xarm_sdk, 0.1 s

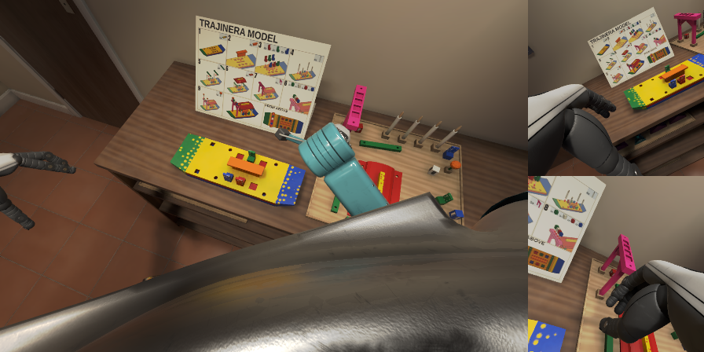R 348 -256 179, 14 1 -99, 50 -86 6, 17, tips 15 31 124, 21 63 125, 4 63 125. L 375 326 263, -16 -25 -96, -84 54 0, 96, tips 15 12 123, 21 -106 124, 4 -106 125. Base. Head -17 63. Camera 87 -19 681, 43 -13 -89, -30 -96 0
right.set_servo_cartesian([348.0, -256.1, 179.1, 176.5, -7.2, 30.5])
right.set_gripper_position(149)
right.move_thumb(14.8, 30.9, 124.2)
right.move_index(21.5, 62.8, 125.3)
right.move_middle(3.7, 62.5, 124.9)
left.set_servo_cartesian([375.1, 326.4, 263.1, -179.8, -17.2, -122.9])
left.set_gripper_position(850)
left.move_thumb(15.2, 12.0, 123.1)
left.move_index(21.2, -105.7, 124.2)
left.move_middle(4.1, -106.2, 125.3)
base.move(0.0, 0.0, 0.0)
head.move(-17.2, 63.0)

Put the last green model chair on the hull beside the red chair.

right.set_servo_cartesian([330.4, -308.7, 187.0, 176.5, -5.8, 24.5])
right.set_gripper_position(151)
right.move_thumb(14.7, 31.0, 124.2)
right.move_index(21.4, 62.2, 125.4)
right.move_middle(3.7, 62.4, 125.0)
left.set_servo_cartesian([375.0, 326.5, 263.0, -179.7, -17.3, -122.8])
base.move(-0.2, -0.2, 0.0)
head.move(-17.1, 62.8)
